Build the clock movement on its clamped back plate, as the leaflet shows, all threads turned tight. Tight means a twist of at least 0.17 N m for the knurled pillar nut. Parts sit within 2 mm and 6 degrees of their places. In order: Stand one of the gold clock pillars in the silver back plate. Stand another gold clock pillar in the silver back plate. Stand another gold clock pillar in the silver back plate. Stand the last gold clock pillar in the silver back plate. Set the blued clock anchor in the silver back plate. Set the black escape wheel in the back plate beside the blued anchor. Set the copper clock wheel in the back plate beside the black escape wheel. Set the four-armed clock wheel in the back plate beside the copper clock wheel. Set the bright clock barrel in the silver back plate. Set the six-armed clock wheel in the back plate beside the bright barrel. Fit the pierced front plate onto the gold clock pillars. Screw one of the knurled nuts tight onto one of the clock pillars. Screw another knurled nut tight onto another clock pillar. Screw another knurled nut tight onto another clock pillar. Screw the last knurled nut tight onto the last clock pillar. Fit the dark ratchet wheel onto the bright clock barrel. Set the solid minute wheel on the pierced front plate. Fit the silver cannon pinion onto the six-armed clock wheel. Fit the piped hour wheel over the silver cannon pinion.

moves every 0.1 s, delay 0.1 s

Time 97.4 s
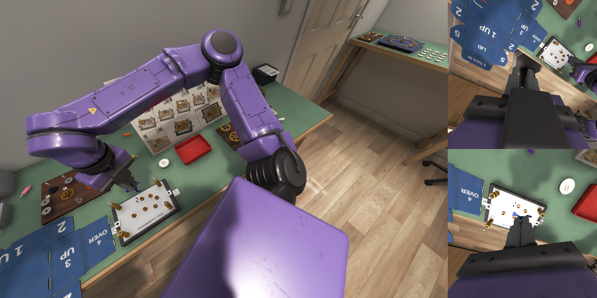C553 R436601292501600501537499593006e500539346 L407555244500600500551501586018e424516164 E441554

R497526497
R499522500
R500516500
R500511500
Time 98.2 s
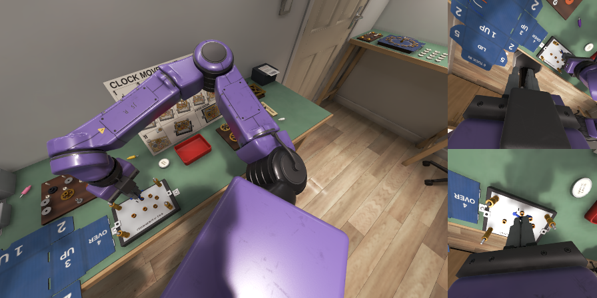C553 R434613290500600500540500592006e495544346 L407555244500600500551501586018e424516164 E441554

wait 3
R499500500
R499501500
R499503500
R499505500
R500506500
R500506500
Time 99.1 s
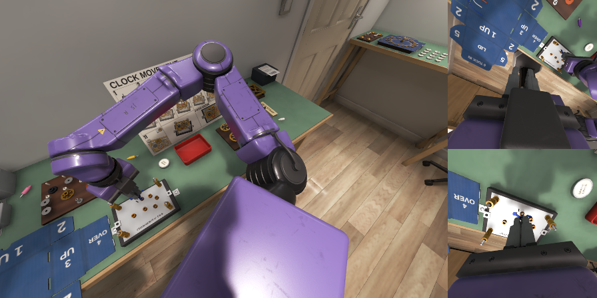C553 R434614290500600500539500592006e495544346 L407555244500600500551501586018e424516164 E441554

R500506500
R500506500
R500506500
R500506500
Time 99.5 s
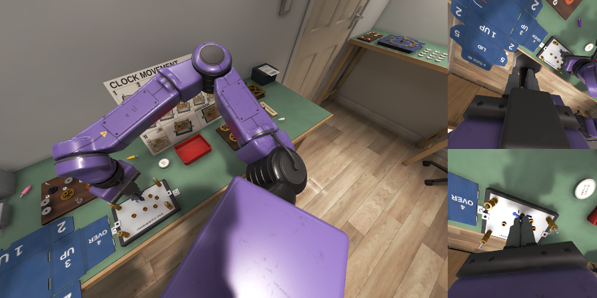C553 R434616290500600500540500592006e494545346 L407555244500600500551501586018e424516164 E441554

R500505500
hold
R500502500
hold
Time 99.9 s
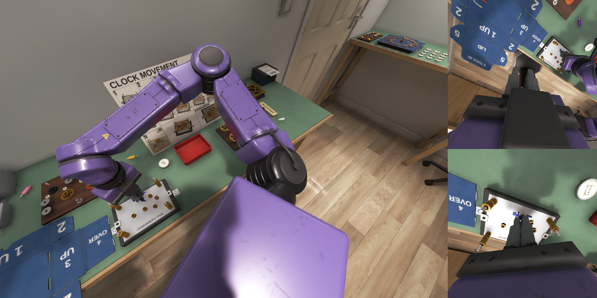C553 R434617290500600500540500592006e494546346 L407555244500600500551501586018e424516164 E441554

hold
R500501500500501500510
R500501500500501500508
R500500500
hold
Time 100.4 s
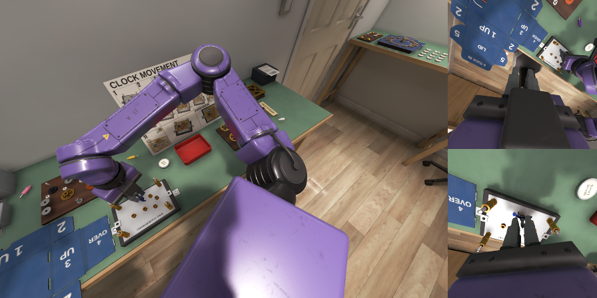C553 R434618290500600500540500592014e494546346 L407555244500600500551501586018e424516164 E441554

hold
R500499500
R500498500
R500496500
R500493500
R500490500
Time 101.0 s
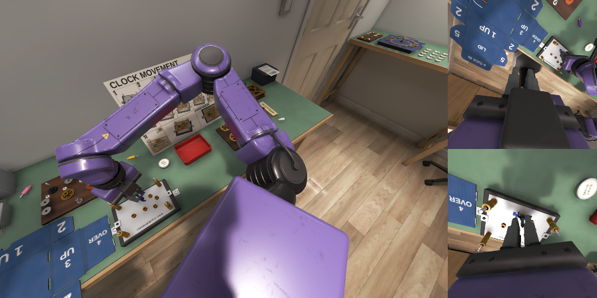C553 R434617290500600500540500592014e494545346 L407555244500600500551501586018e424516164 E441554

R501485500
R501480501
R504477505
R509477511
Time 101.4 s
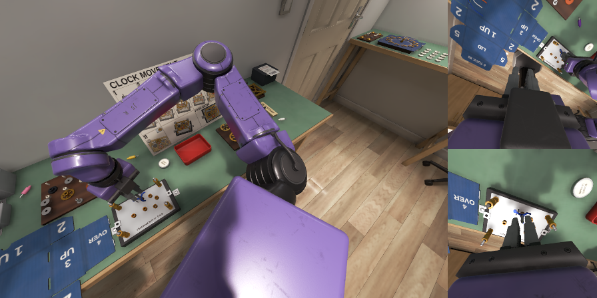C553 R434614290500600500540500592014e495543346 L407555244500600500551501586018e424516164 E441554

R516480519
R525485527
R534490537
R544494545e560512523
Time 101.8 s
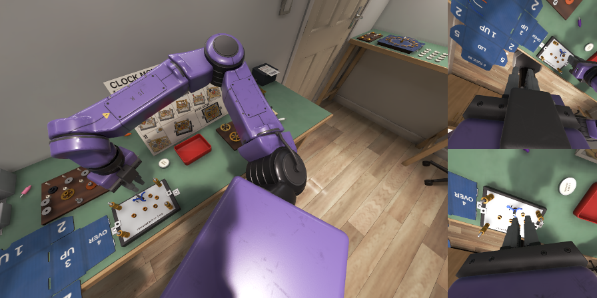C553 R438606296500600500540500591014e503541349 L407555244500600500551500586018e424516164 E441554

R552498551e572518523
R558501554
R562502554
R564503552
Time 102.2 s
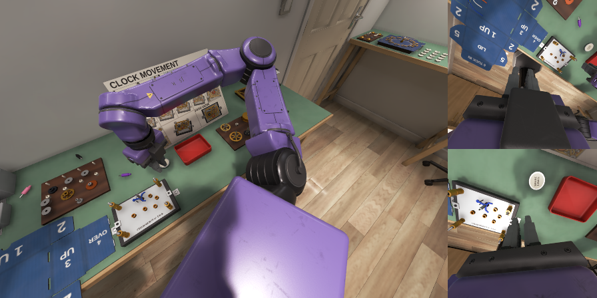C553 R451604310499600500540500591014e525546356 L407555244500600500551500586018e424516164 E441554

R565503550
R567503548
R568503546500499499500
R568504545
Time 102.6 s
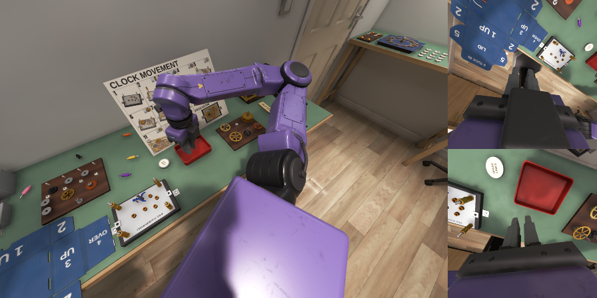C553 R475605330499600500540500591014e554562356 L407555244500600500551500586018e424516164 E441554

R569504545e557563459
R569504545e556540452
R570504545e554517448
R569503545501501498500e549501448
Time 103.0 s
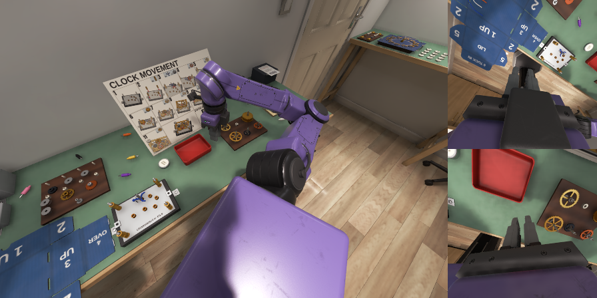C553 R494606343498600499539502592014e575585344 L407555244500600500551500586018e424516164 E441554

R564504543e539492454
R557506539
R546508533
R536511526
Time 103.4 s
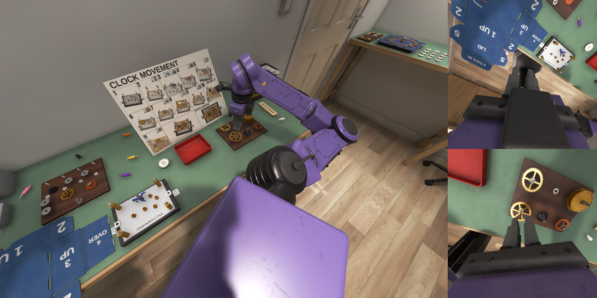C553 R518608359499600499540502592014e589585328 L407555244500600500551501586018e424516164 E441554

R525512518
R515512511
R507510506
R502508502
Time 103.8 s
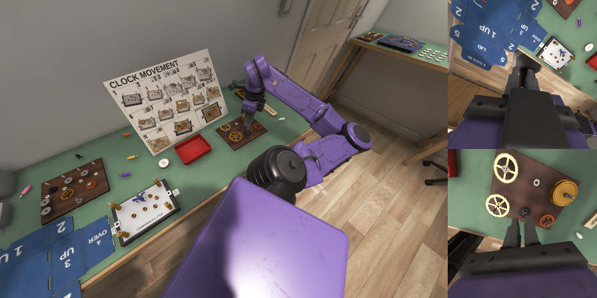C553 R528611366499600499540501592014e593585322 L407555244500600500551501586018e424516164 E441554

R500505501
hold
hold
hold
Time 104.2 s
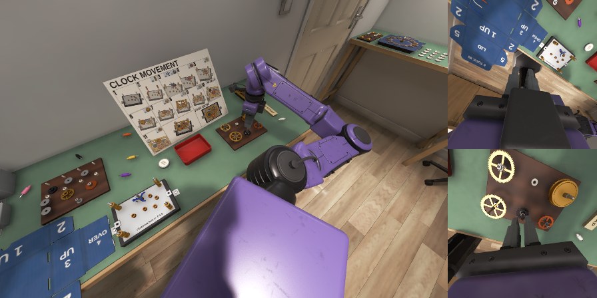C553 R528614367500600500540500592014e593586321 L407555244500600500551501586018e424516164 E441554

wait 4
R500501500
R500502500
R501505500
R501508499
R500511499
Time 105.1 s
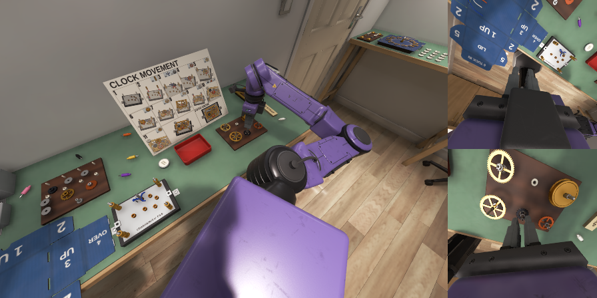C553 R528615367500600500540500592014e593586321 L407555244500600500551501586018e424516164 E441554

R500512500
R500513500
R500512500
R500510500
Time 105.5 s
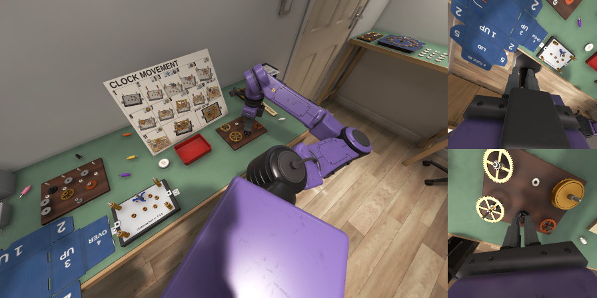C553 R528618367500600500540500592014e594588320 L407555244500600500551501586018e424516164 E441554

R500506500
R500503500
hold
hold
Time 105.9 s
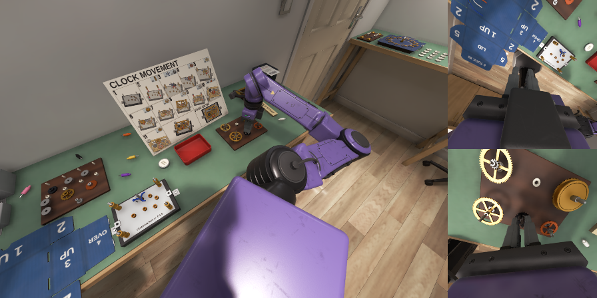C553 R528621367500600500540500592014e594589319 L407555244500600500551501586018e424516164 E441554

R500500500500500500486
hold
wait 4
R500497500
R500492500
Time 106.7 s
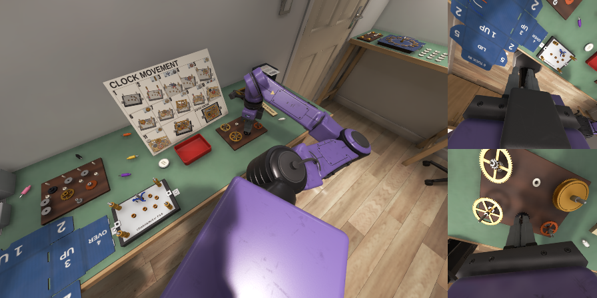C553 R528621367500600500540500592006e594589319 L407555244500600500551501586018e424516164 E441554

R500484499
R499476499
R497468498
R494462497
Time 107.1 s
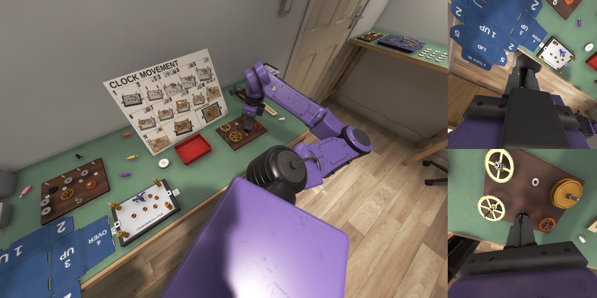C553 R528615366500600500540500592006e594587320 L407555244500600499551501586018e424516164 E441554

R485461492500499500500
R476463487
R463470479500498499500e483482531
R453478473500497500500e477484535
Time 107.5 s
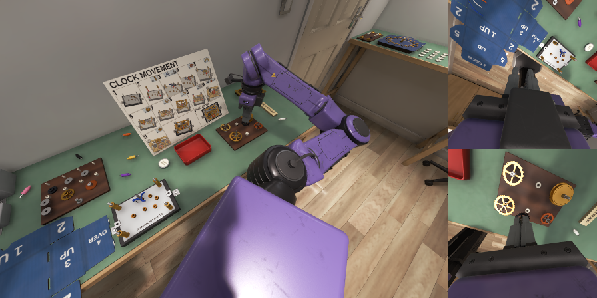C553 R523603364500600500539500592006e591582326 L407555244500600499551501586018e424516164 E441554

R443486464500496500500e469490541
R436493457500496500500
R433496452500496500500
R433498448500496500500
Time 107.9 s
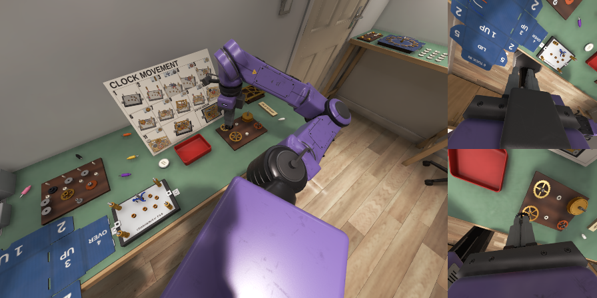C553 R507598354501600500536500593006e582577339 L407555244500600499551501586018e424516164 E441554

R434498445499496501500
R436499443499496501500
R437499441499496501500
R438499440500496501500
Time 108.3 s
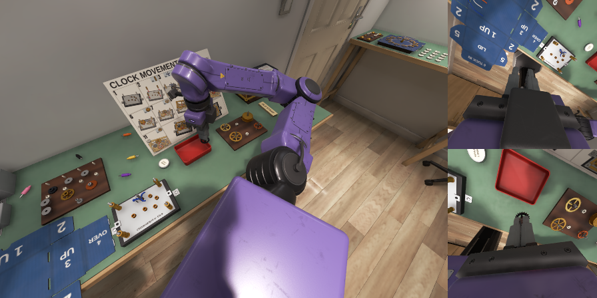C553 R482598334501600501531499595006e562569354 L407555244500600499551501586018e424516164 E441554

R437499439499496501500
R438499439499496502500e412471505
R439500440499496502500
R441502443499496502500
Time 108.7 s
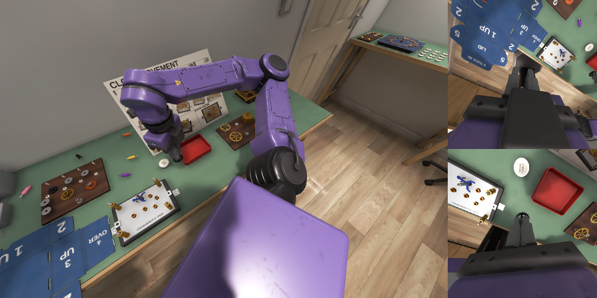C553 R462597314501600501526499596006e535555359 L407555244500600499551501586018e424516164 E441554

R447506450499496501500
R455511458499497501500
R465518468499498501500
R474523477
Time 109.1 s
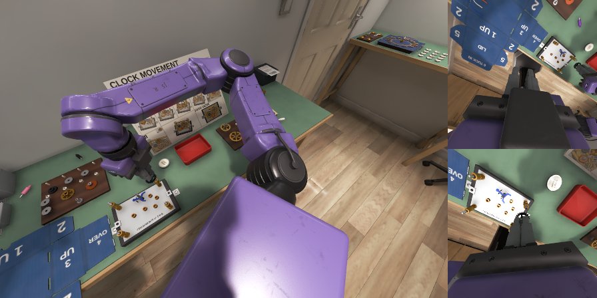C553 R446599298501600501522499598006e509551355 L407555244500600499551501586018e424516164 E441554

R484528487499499501500
R492530494
R497528498
R499523499
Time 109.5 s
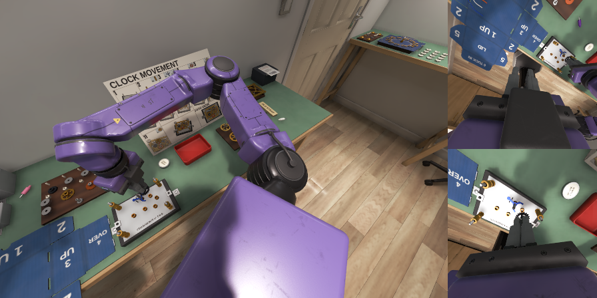C553 R440608293501600500521500598006e500554352 L407555244500600499551501586018e424516164 E441554

R500517500
R500511500
hold
hold
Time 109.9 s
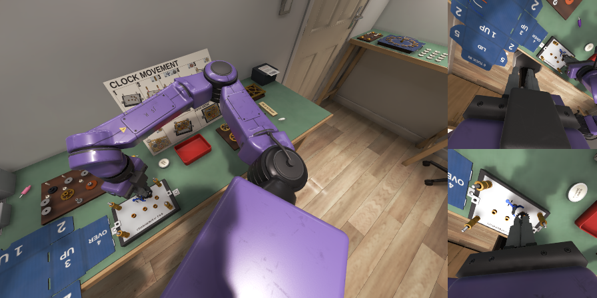C553 R440614293500600500521500598006e499557352 L407555244500600500551501586018e424516164 E441554

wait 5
R500501501
hold
R500503501
R500504500
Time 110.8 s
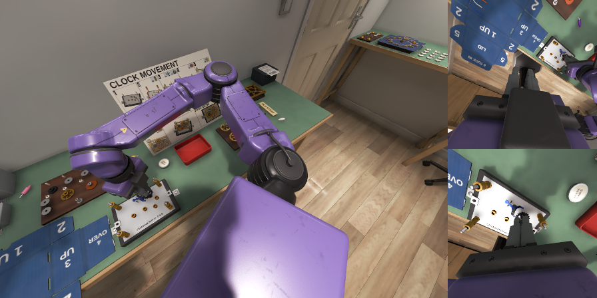C553 R440614293500600500521500598006e499557353 L407555244500600500551501586018e424516164 E441554

R500506500
R500506500
R500506500
R500506500
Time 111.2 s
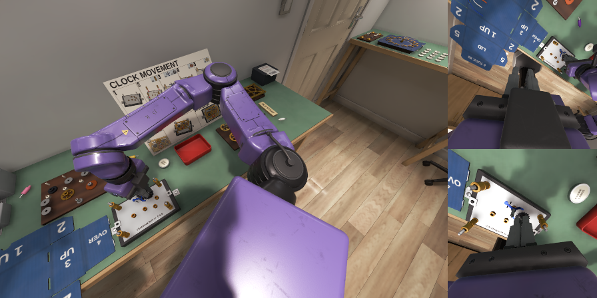C553 R440616293500600500521500598006e499558353 L407555244500600500551501586018e424516164 E441554

R500505500
hold
hold
R500501500501500500510
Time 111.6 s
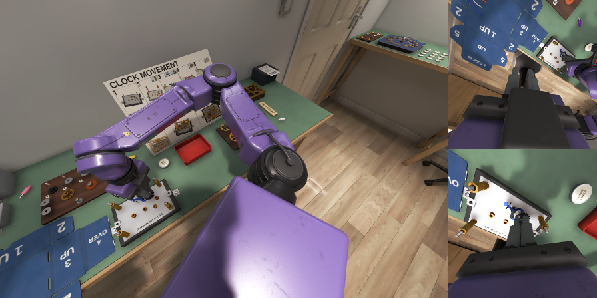C553 R440617293500600500521500598006e499559353 L407555244500600500551501586018e424516164 E441554

R500501500501500500509
hold
hold
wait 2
R500498500
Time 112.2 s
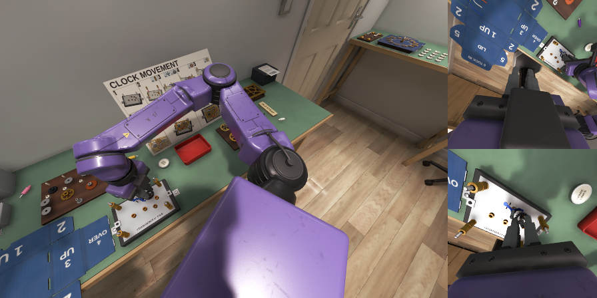C553 R440618293500600501521499598015e498559353 L407555244500600500551501586018e424516164 E441554

R500496500
R500492500
R500486500
R500479500
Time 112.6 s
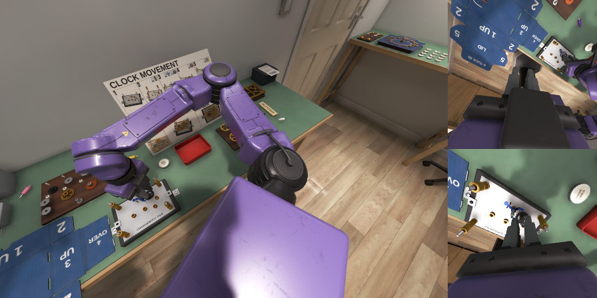C553 R440617293500600501521499598015e499558352 L407555244500600500551501586018e424516164 E441554

R501471501
R502465503e506488500
R507463508e513488503
R513466515e521489506
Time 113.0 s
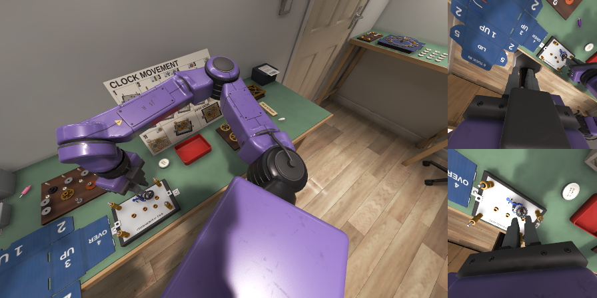C553 R440607293500600501521499598015e500554352 L407555244500600500551501586018e424516164 E441554

R522474525
R531483534
R541493544
R549501550
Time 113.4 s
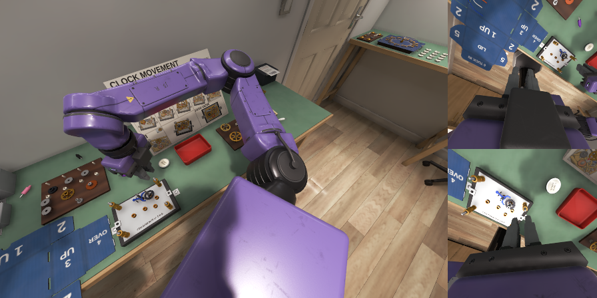C553 R448598302500600501521500598015e509552355 L407555244500600500551500586018e424516164 E441554

R556507554
R561510555
R564512554
R565513553
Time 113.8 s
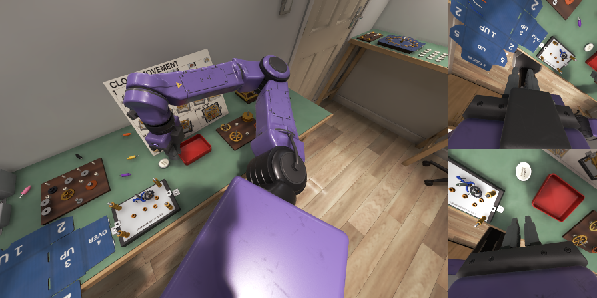C553 R466600320499600500521500598015e535557359 L407555244500600500551500586018e424516164 E441554

R566513551
R567513549
R569513548500500499500e571544456
R570512547e567534448
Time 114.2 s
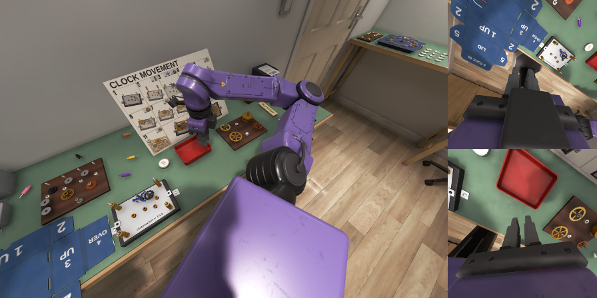C553 R487604337499600500521500598015e564571352 L407555244500600500551500586018e424516164 E441554

R571512548e559523444
R571511548
R571511548
R570511548
